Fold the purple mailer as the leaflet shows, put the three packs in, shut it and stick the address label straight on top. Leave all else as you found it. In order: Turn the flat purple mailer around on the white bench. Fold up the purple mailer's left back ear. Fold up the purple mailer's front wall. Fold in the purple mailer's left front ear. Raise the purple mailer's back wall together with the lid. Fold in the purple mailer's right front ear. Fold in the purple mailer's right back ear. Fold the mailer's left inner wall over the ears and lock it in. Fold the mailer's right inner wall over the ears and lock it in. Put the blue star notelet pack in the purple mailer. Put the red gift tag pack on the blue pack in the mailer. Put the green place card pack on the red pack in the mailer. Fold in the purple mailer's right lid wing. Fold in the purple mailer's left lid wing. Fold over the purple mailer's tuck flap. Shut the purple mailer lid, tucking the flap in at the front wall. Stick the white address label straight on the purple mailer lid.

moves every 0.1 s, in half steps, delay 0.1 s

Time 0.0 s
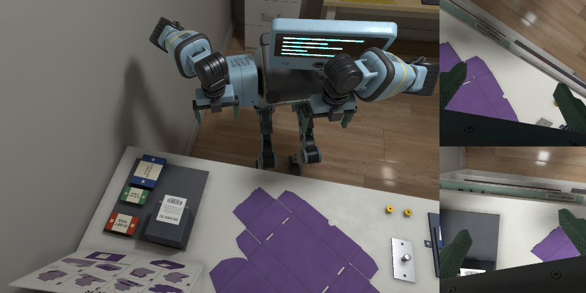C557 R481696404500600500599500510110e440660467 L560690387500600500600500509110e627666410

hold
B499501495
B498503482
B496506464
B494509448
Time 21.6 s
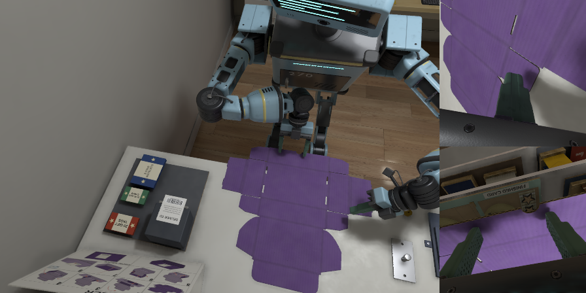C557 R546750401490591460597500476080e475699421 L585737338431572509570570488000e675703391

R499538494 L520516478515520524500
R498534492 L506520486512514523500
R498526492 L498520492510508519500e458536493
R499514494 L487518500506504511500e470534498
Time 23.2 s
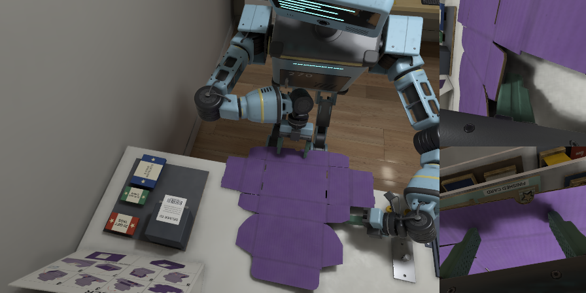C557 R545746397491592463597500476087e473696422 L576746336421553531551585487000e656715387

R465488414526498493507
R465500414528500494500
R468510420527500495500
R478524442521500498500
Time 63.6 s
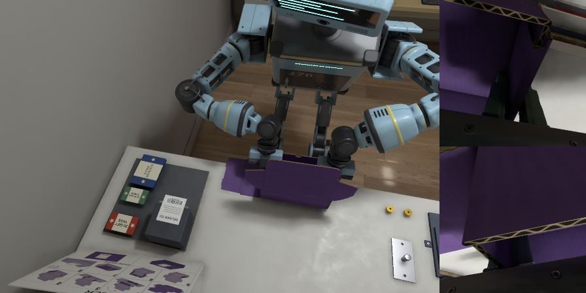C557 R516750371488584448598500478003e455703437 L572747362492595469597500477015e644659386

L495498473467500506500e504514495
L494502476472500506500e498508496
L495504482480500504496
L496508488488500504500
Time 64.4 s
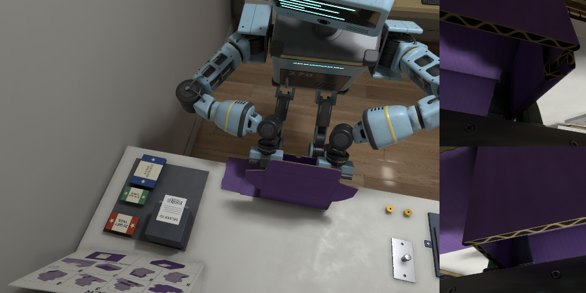C557 R516750371487584448597501478003e456703437 L571747357487584447597500477009e644661385

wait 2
L498514496
L498520496
L498528496
L498536496
L498544496
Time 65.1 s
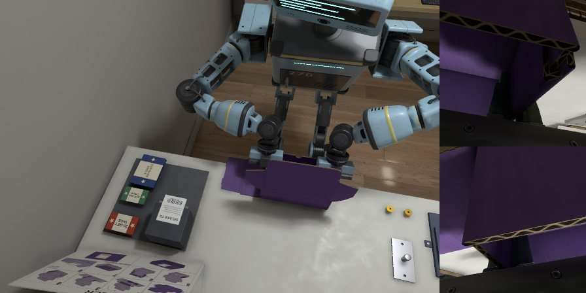C557 R516750371487584448597501478003e456703437 L571747357487584447597500477009e644662385

L499548498
L499550498504500498507
hold
hold
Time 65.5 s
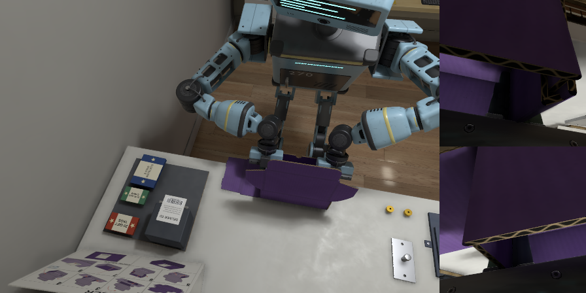C557 R516750371487584448597501478003e456703437 L571749357487583446597500477009e644663384

hold
hold
hold
L498540496502500499508
L498544496
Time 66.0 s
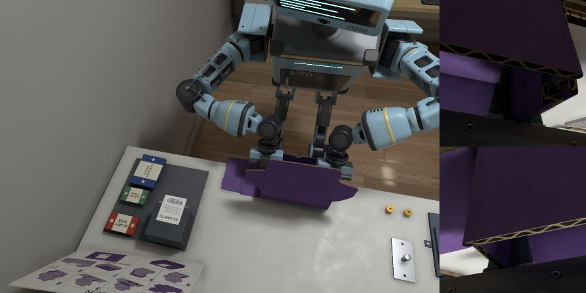C557 R516750371487584448597501478003e456703437 L571749357487583446597500477009e644663384

hold
hold
hold
L499542494
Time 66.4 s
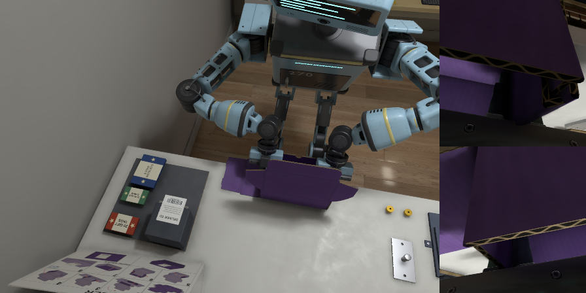C557 R516750371487584448597501478003e456703437 L571749357487584447597500477010e644663384

L499544494
L501546493
L501548493
hold
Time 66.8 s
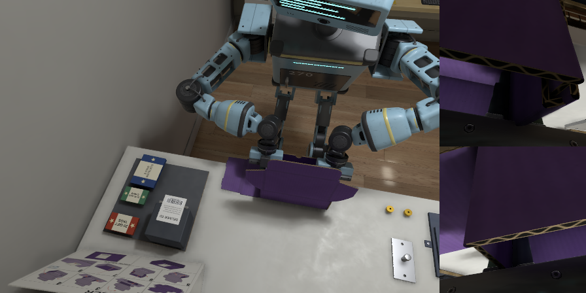C557 R516750371487584448597501478003e456703437 L571749357488584448597500477010e644664384

L501546493498500501508
hold
hold
hold
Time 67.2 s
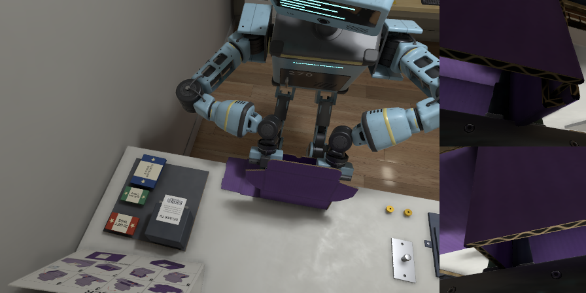C557 R516750371487584448597501478003e456703437 L571750357487585448597500477010e644664384

hold
L502540487489502501510
L501536486483502502503
L503536485485500501497
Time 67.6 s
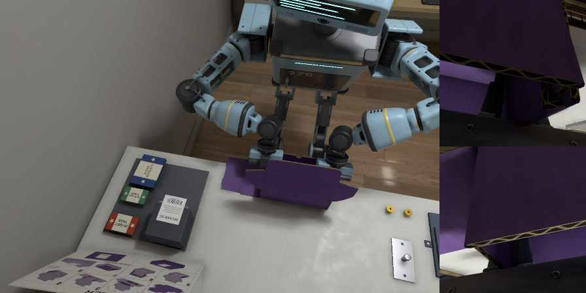C557 R516750371487584448597501478003e456703437 L570749357486583446597501476020e644664384

hold
hold
L505540488490500499497
L505540488490500499496
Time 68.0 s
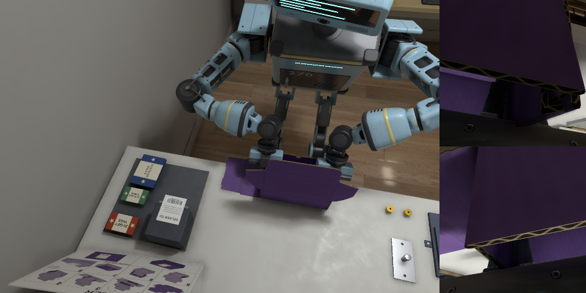C557 R516750371487584448597501478003e456703437 L570749357485582445597501476017e644664384

hold
L506540490
hold
hold
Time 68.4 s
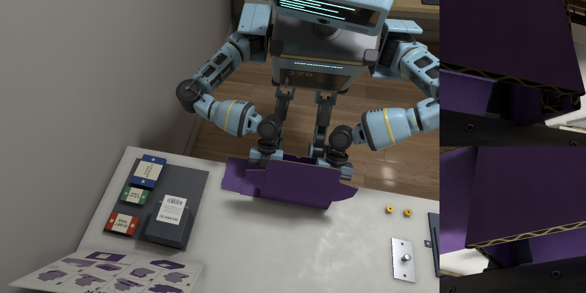C557 R516750371487584447597501478003e456703437 L570749357485582444597501476013e644664384

hold
L506542490
L505544488490498499500
L505546488
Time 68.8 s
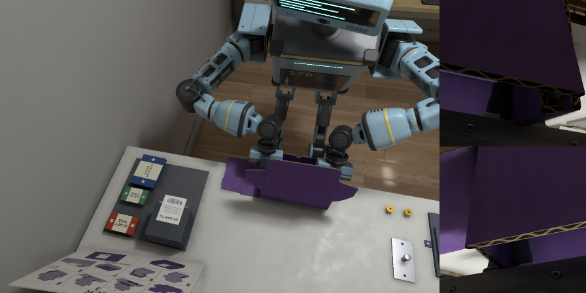C557 R516750371487584447598501478003e456703437 L570749357485582444597501476013e644664384

L505548488488498499500
hold
hold
hold
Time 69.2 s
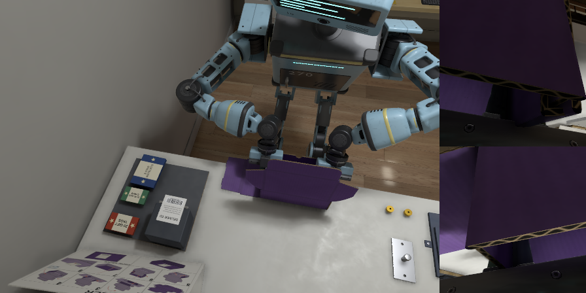C557 R516750371487584447598501478003e456703437 L570749357485581444597502476013e644664384

hold
hold
hold
L505548488490498499487
hold
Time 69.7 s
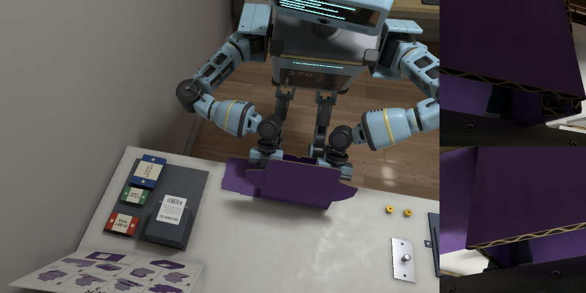C557 R516750371487584447598501478003e456703437 L570749357485581444597502476013e644664384

hold
L503548489
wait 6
R502514499498498496516 L503544489
R503506501498498496530 L503538489
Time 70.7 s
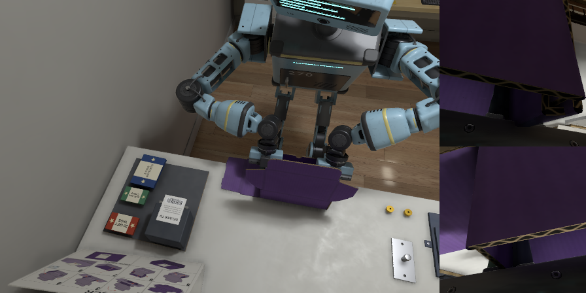C557 R516750371487584448597501478003e456703437 L570749357486581444597501477009e644664384

R500492509 L503534489
R500472521500496496500 L503530489
R499440528507496487500
R498416535513496477521
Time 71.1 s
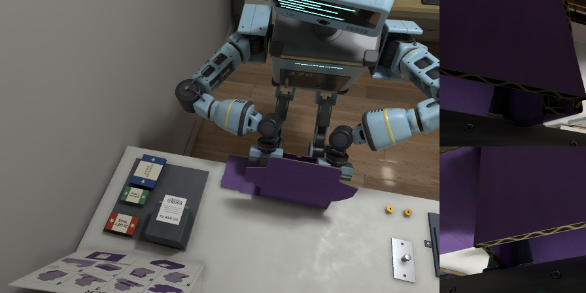C557 R516748372486584448597501477004e455702437 L570749357483581444597502474009e645664384

R486416542515496469500 L509530488
R471438538513498466490 Le484514495
R454464536504500461500
R442488536497502461485
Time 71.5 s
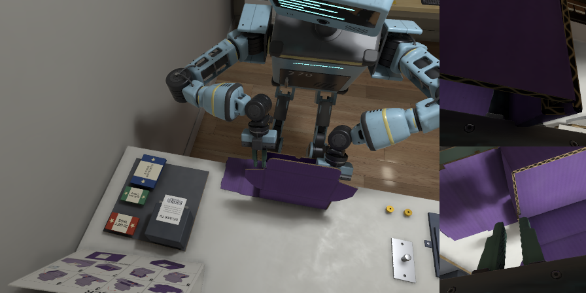C557 R513732381504589455596485477015e447695446 L570749356486581443597501477009e644664384

R435502535495502462500
R434508533494500463500
R432518534491500462500
R431532537491500462500
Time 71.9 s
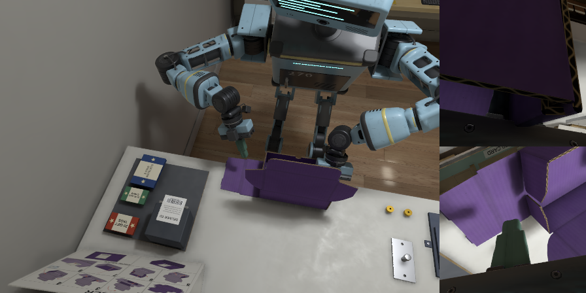C557 R500731389528583452588457478000e434697472 L570749356486581443597501477009e643663384

R433548536492500464500
R434562533491500466500
R443568526489500472500
R456568519490500478500
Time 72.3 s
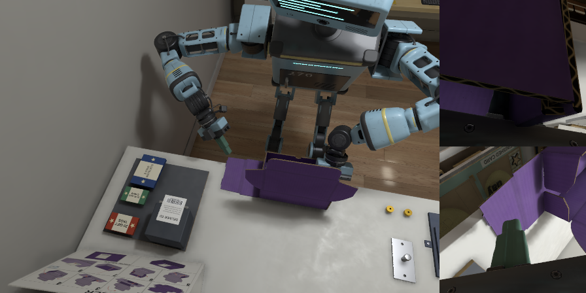C557 R485740398549569447573434482000e431694498 L570749356486581443597501477009e643663384

R483566507495500487500
R511562494
R538544486
R551518484500498500500
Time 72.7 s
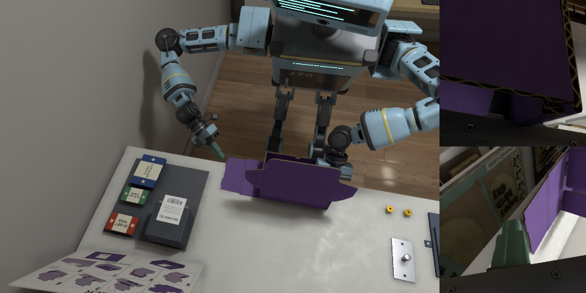C557 R481754400556560443565426485000e431695501 L570749356486581443597501477009e643663384

R543482486503498501500
R528452489505496502500
R520440487505494502500e497482486
R519438485506494503500e498486483
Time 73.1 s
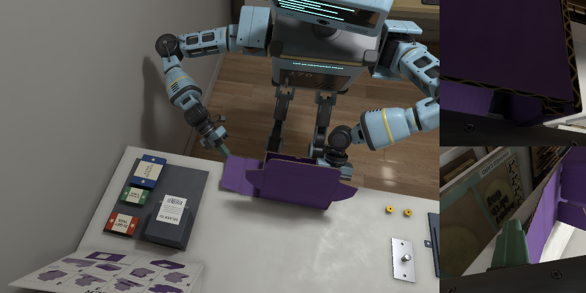C557 R489751398557562445566426485000e431698497 L570749356486581443597501477009e643663384

R519438481506494503500e500496475
R522444477508494502500e500500466
R526450468508492502500
R531458465508490502500
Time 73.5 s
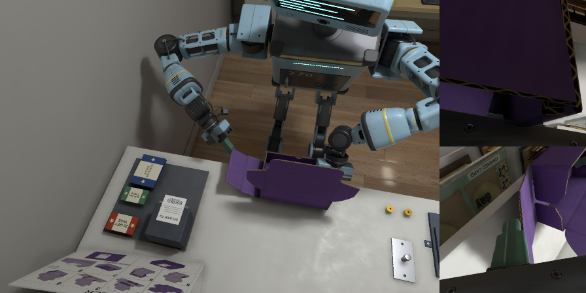C557 R493738395557565451568428484000e431696492 L570749356486581444598502478009e644663384

R521476475507494501500
R509494486
R501504493500500500500
R499504494
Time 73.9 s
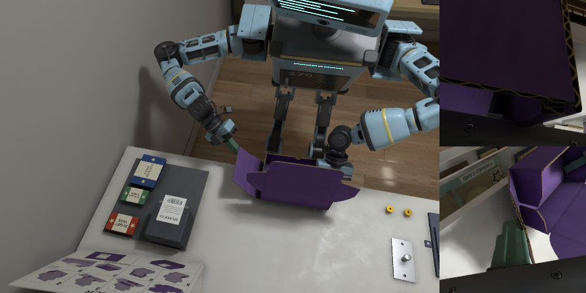C557 R498732391559568457569430484000e432697484 L571749356487581443598501480009e643663384

R502502492502500499529
R521494480505494493500
R542488464509488488540
R555494459510486485534
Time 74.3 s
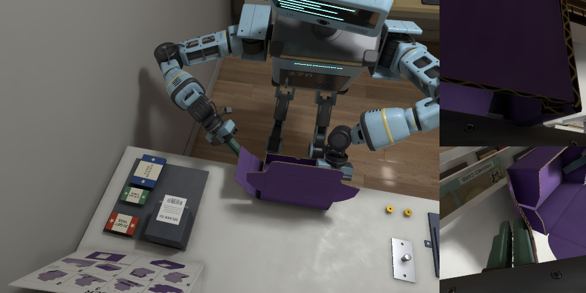C557 R499731390561568459569429484011e432697481 L571749356487581443598501479009e643663384

R560502463509488488528
R559512471511490499500
R557518474512492514500
R549524478513494525500e529486428
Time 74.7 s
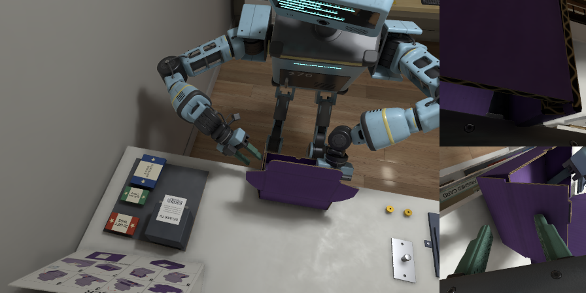C557 R512730383569566470565426485054e437702466 L570749356486581443598501478009e643663384

R542526482512496530500
R529526487510498531500
R521524489510500531500
R514522492510500531500
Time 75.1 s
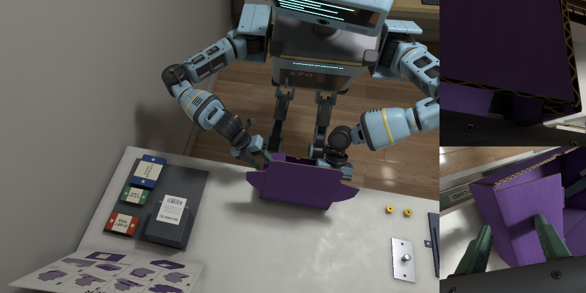C557 R520735380555581479579442482053e443698452 L570749356487581444598501478009e643663384

R511522494511500533500
R506522494511498533500
R504522495509498534495
R503524496509500534500
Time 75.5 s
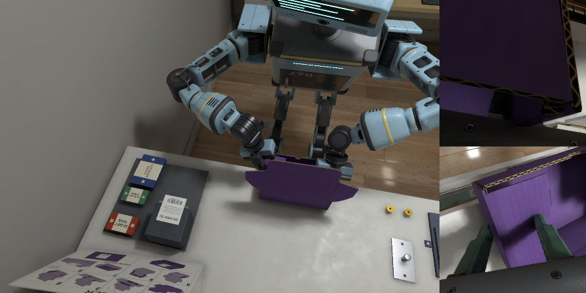C557 R523738379535593485591463479054e450694441 L570749356487581443597500478009e643663384

R501526497511500533491
R501534497510500531500
R501544497508500528490
R499550498506500520500
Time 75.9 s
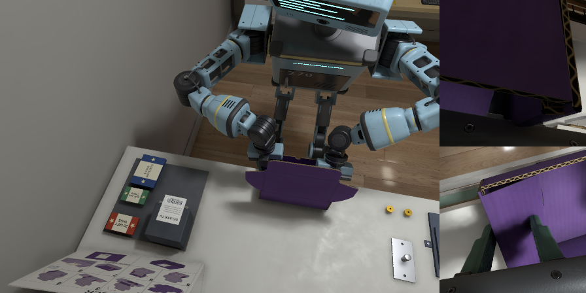C557 R522741379510599492597488478042e458690433 L570749356487581443597500478009e643663384

R499552498504500512494
R497540499
R496528500500498500490
R491518500501500497489e488504511
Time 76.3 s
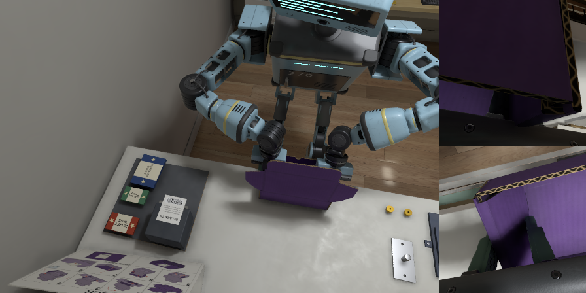C557 R521746379498600495597501477032e462690429 L570749356487581443597500478009e643663384

R491516500501500497490e486502512
R489516501501500497490e490502507
R489514501502500499490
R491514500503500501490
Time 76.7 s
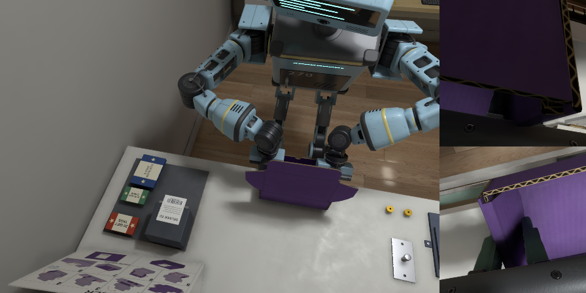C557 R520747379500600494597499477023e460690431 L570749356487581443597500478009e643663384

R492514502502500504490
R492514502502500504490
hold
hold
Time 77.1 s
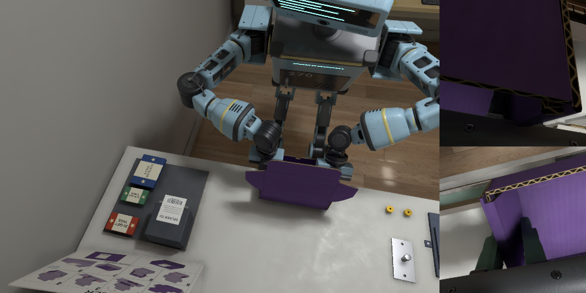C557 R519747379501600493597498477021e459690431 L570749356487581443597501478009e643663384

hold
hold
R498510496502498504510
R502506495502498504508
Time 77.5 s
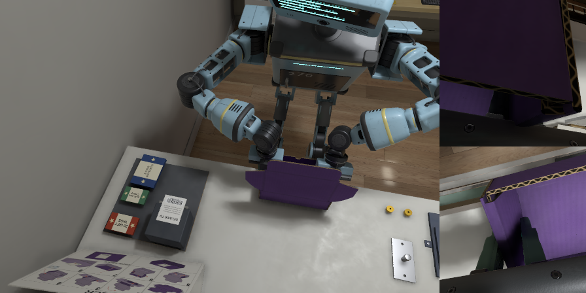C557 R519747379501600493597498477020e459690431 L570749356487581443597501478009e643663384

R502510492
R502514492
hold
R498508496503500501486
